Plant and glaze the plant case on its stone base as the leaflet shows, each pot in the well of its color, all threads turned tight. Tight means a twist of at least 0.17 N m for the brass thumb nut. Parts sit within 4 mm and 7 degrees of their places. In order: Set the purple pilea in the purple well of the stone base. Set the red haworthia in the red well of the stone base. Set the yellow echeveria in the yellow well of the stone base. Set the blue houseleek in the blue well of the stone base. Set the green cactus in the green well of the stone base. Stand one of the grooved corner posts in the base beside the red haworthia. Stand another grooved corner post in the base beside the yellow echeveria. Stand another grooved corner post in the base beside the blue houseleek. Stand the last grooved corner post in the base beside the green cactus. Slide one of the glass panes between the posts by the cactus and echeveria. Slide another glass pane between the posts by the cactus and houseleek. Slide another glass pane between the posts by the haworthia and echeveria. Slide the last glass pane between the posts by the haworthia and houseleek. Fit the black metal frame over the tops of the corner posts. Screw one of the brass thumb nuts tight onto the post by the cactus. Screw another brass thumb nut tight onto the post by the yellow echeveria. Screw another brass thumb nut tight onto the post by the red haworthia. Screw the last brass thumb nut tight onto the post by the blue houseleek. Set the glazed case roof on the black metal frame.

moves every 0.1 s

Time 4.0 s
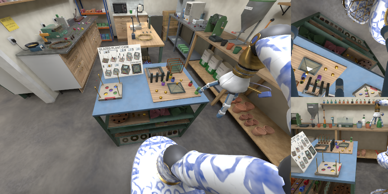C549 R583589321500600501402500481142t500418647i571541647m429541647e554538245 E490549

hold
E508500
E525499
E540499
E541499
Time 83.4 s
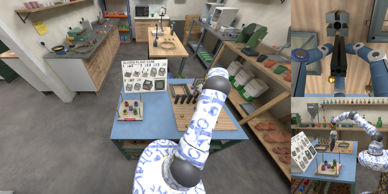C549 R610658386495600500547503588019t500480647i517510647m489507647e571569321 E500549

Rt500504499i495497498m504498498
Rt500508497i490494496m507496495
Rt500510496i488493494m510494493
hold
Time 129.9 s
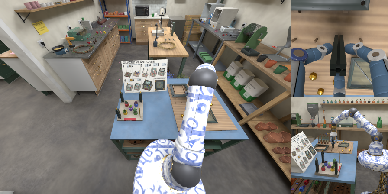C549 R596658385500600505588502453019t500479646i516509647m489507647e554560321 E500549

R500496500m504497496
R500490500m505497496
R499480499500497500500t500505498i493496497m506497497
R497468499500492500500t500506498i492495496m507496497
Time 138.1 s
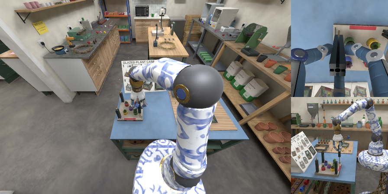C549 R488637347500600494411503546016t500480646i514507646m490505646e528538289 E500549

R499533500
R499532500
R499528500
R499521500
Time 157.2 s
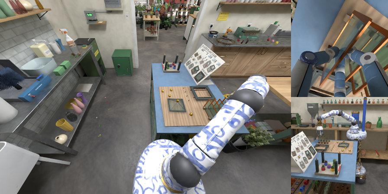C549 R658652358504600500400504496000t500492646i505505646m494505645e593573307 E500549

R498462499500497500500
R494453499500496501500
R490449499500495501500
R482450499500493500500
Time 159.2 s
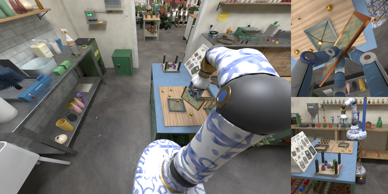C549 R571611351502600502419503441000t500491647i505504646m494505645e544534273 E500549

R447501496500492501500
R446500496500492501500
R447500496500493500500
R451500496500494500500
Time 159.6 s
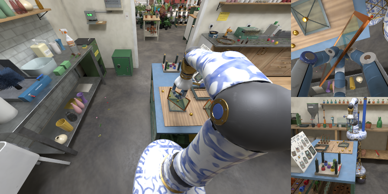C549 R548612349502600503426503433000t500491647i505504646m494505645e539533268 E500549

R458501497499496501500
R470500498499497501500i487485488m514486488
R481500499500498501500
R491500499
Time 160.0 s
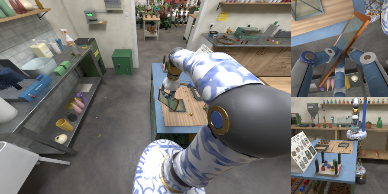C549 R534612348502600502430503429000t500491647i506504646m494504645e537533266 E500549

hold
hold
Rt501518489i488485489m514487489
R500499500 B500501500
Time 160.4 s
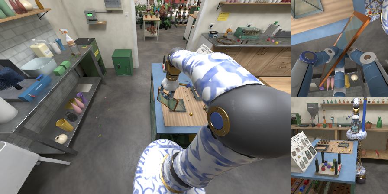C549 R533612348501600502430502429000t500491647i506504646m494504645e537533266 E500549

B498506500
B495515499
B493524499
B491530499
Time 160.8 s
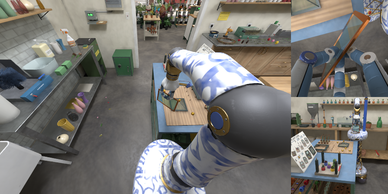C549 R533612348501600502430502429000t500491647i506504646m494504645e537533267 E500549

B491530499
B492524499
B495515499
B499506499
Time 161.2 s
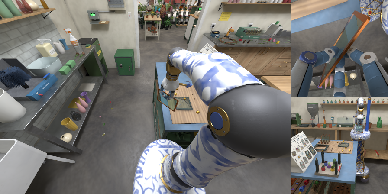C549 R533612348501600502430503429000t500491647i506504646m494504645e537533266 E500549

B500503495
Rt501519489m513487490 B500505489
B500509481
B501514475
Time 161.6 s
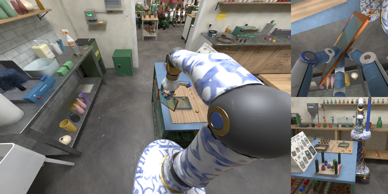C549 R533612348501600502430502429000t500491647i506504646m494504645e537533267 E500549

B501518468
Rt501519489i489485490 B501521462
B501524456
B501527450
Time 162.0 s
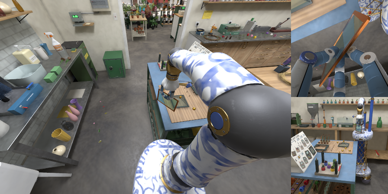C549 R533612348501600502430502429000t500491647i506504646m494504645e537533267 E500549

B501530444
B502532439
Rt501519489i489484490m512486490 B502535435
Rt501519489 B502538431
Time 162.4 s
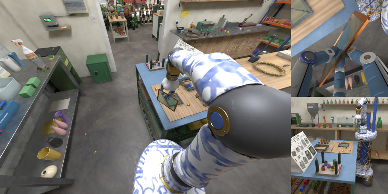C549 R533612348501600502430502429000t500491647i506504646m494504645e535533267 E500549

Rt501519489 B502540427
Rt501520489 B503541424
Rt501520488 B504543420
Rt501520488 B504544418
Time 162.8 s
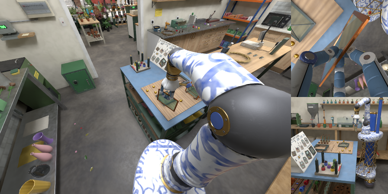C549 R533612348501600502430502429000t500491647i506504646m494504645e537533267 E500549

Rt501520488i489485490m511487490 B503545416
Rt501520488 B503546416
Rt501520488 B504547415
Rt501520488m511486490 B504546415
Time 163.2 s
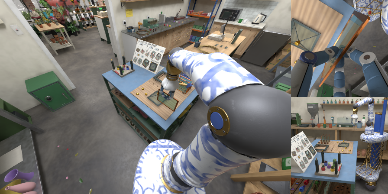C549 R533612348501600502430502429000t500491647i506504646m494504645e537533267 E500549

Rt501520488 B503545415
Rt502520488 B503545416
Rt502520488 B503544419
Rt502520488 B503543421
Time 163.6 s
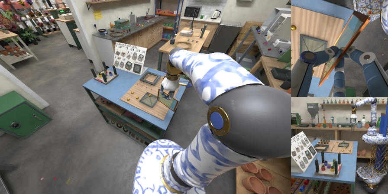C549 R533612348501600502430502429000t500490647i506504646m493504645e537533267 E500549

Rt502520488 B503542423
Rt502520488 B503540426
Rt502520488 B503538430
Rt502520488 B502535435
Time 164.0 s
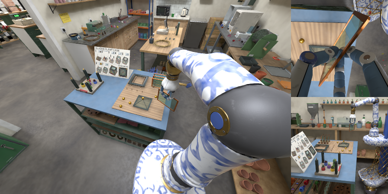C549 R533612348501600502430502429000t500490647i506504646m493504645e536533267 E500549

Rt502520488i489486490 B502533439
Rt502520488 B502530444
Rt500518490i482489486m518490488 B501528449
B501525455
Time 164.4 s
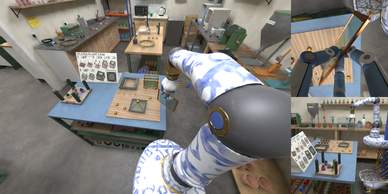C549 R533612348501600502430502429000t500490647i506504646m494504645e536533266 E500549

B501521461
B501517467
B500514474
B500510481
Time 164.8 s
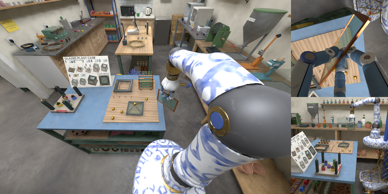C549 R533612348501600502430502429000t500491647i505505646m494505645e537533266 E500549

B500507488
B500503494
hold
hold
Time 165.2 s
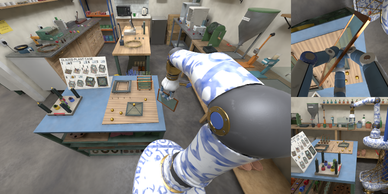C549 R533612348501600502430502429000t500491647i505505646m494505645e537533266 E500549

hold
hold
B500501500
B501506500
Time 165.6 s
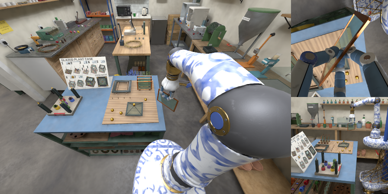C549 R533612348501600502430502429000t500491647i505505646m494505645e537533266 E500549

B503515500
B506524501
B508531501
B509538501
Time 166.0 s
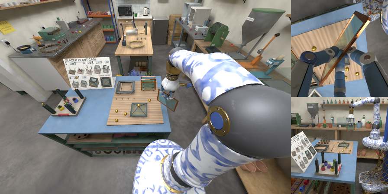C549 R533612348501600502430502429000t500491647i505505646m494505645e539533266 E500549

B510544501
B512550501
B513554501
B513557502
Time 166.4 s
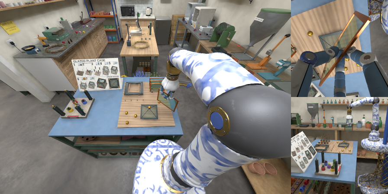C549 R533612348501600502430502429000t500491647i505505646m494505645e540533266 E500549

B513558502
B513558501
B513557501
B513554502
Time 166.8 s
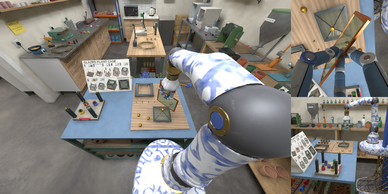C549 R533612348501600502430502429000t500491647i505505646m494505645e537533266 E500549

B512550502
B511545501
B509539500
B507532501
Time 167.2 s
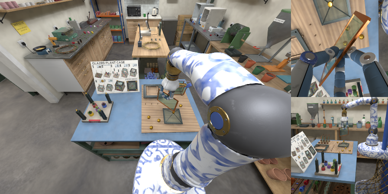C549 R533612348501600502430502429000t500491647i505505646m494505645e537533266 E500549

B505524501
B504516500
hold
hold
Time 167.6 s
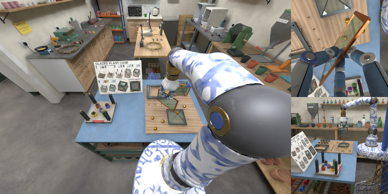C549 R533612348501600502430502429000t500491647i505505646m494505645e538533266 E500549

hold
hold
hold
R491499499500499500500
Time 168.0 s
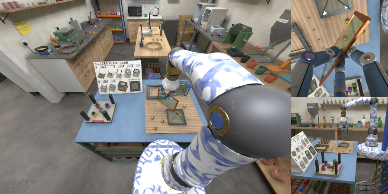C549 R533612348501600502430502429000t500491647i505505646m494505645e537533266 E500549

R481499498500498500500
R468499498500496500500
R457499498500494500500
R451498497500492500500
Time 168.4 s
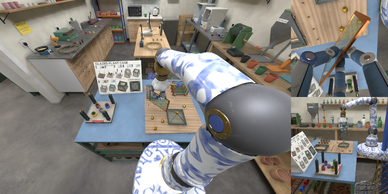C549 R520612347501600502434503425000t500491647i505505646m494505645e536533267 E500549

R449498497500491500500
R448499497500491501500
R448499497500490501500
R448499497501489501500
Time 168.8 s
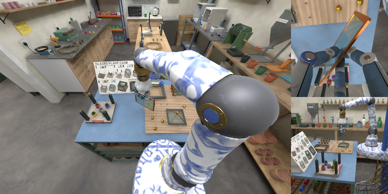C549 R495611345501600502447503415000t500491647i505505646m494505645e535534273 E500549

R448498497501489501500
R449498497500489501500
R448499497500489501500
R448499497500489500500
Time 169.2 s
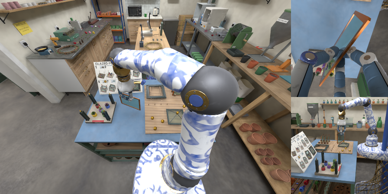C549 R475611343501600503460503408000t500491647i505505646m494505645e531536284 E500549

R448498497501489500500
R448498497501489501500
R448499497500489501500
R448499497500489501500
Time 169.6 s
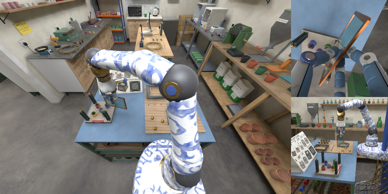C549 R449611342501600503478503403000t500491647i505505646m494505645e521543296 E500549

R448499497501489501500
R449498497501490501500
R448498497501491501500
R448499498500492501500
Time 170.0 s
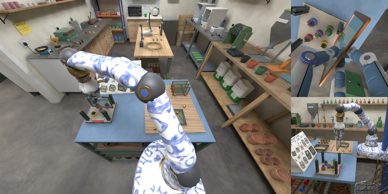C549 R427610340500600504492504400000t500491647i505505646m494505645e504554304 E500549

R449499497500492501500
R457501498501494501500
R467504498501495501500
R480508499
